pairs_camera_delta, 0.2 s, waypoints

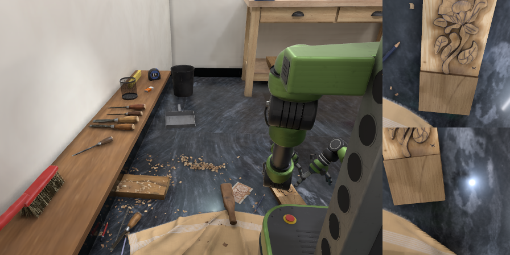R 606 281 1370, 0 82 57, 99 -7 11, 126, tips 0 -86 139, 12 85 140, -12 85 140. L 511 263 1470, 1 87 49, 99 -9 14, 126, tips 0 86 139, 12 -85 140, -12 -85 140. Camera 1090, -2 -87 -49

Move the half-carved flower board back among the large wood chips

R: position x=+6 y=-1 z=-4 rotation rx=+0.4 ry=+0.0 rz=-0.1 thumb thumb_x=+0 thumb_y=+0 thumb_z=-1 index index_x=+0 index_y=+0 index_z=+0 middle middle_x=+0 middle_y=+0 middle_z=+0 | L: position x=+10 y=+23 z=+15 rotation rx=+0.0 ry=+1.3 rz=+0.7 thumb thumb_x=+0 thumb_y=-1 thumb_z=+0 index index_x=+0 index_y=+0 index_z=+0 middle middle_x=+0 middle_y=-1 middle_z=+0
